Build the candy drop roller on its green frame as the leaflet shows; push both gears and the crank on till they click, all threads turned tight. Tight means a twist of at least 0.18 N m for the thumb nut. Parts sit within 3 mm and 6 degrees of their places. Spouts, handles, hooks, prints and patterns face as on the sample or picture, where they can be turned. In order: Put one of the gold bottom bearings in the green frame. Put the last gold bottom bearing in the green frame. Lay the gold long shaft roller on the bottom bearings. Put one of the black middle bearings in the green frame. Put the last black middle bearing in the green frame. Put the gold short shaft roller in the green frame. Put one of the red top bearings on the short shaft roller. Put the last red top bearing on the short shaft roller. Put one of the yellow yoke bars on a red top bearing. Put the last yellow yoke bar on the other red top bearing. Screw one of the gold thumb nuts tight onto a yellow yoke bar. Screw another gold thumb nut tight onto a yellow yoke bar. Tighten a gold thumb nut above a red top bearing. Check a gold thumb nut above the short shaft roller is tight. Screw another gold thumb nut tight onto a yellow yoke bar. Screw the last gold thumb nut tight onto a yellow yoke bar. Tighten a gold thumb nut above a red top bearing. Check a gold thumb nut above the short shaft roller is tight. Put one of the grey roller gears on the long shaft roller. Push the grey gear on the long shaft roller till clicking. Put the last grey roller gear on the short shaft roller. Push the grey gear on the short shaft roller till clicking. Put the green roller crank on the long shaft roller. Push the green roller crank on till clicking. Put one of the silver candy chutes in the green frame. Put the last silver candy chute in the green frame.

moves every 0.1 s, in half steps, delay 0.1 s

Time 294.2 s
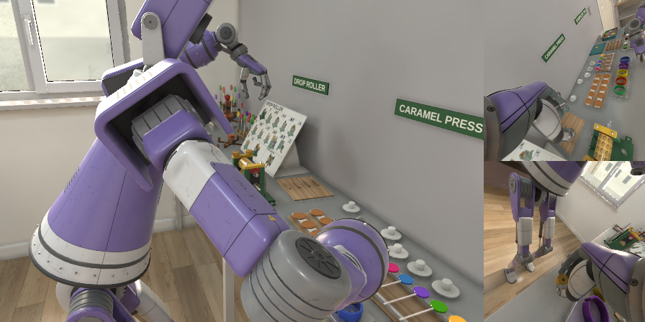C521 R532636401501600500430500571018t515531624i524565625m506565624r490542556e514567328 L510551546500600500406500533033t515478624i524429625m506429625r490460566e421534554

R556424541499464503500
R570428549500456500500e572512584
R576430555500452500500e578502601
R579430556500450500500
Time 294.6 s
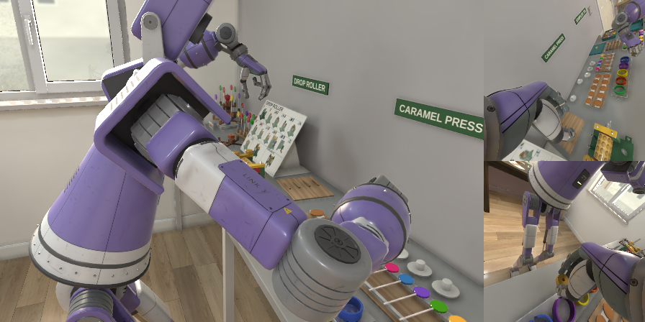C521 R543621408500600500415500553018t515531624i524565625m506565624r490542556e524568339 L510551546500600500406500533033t515478624i524429625m506429625r490460566e421534554

R579430558498448501500e577474619
R579428558497448499500e572444618
R574432556499452498500e562422614
R568436551499456498500e546414607
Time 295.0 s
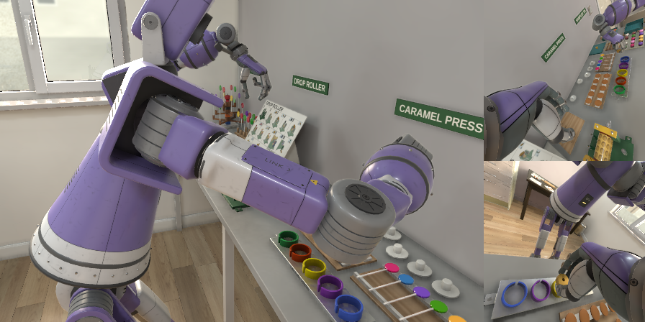C521 R559606420499600500402499520018t515531624i524565625m506565624r490542556e540563362 L510551546500600500406500533033t515478624i524429625m506429625r490460566e421534554

R556450541500464500500e528428592
R540466528499474498500e514446567
R525480514499486498500e507464540
R511492507499494498500
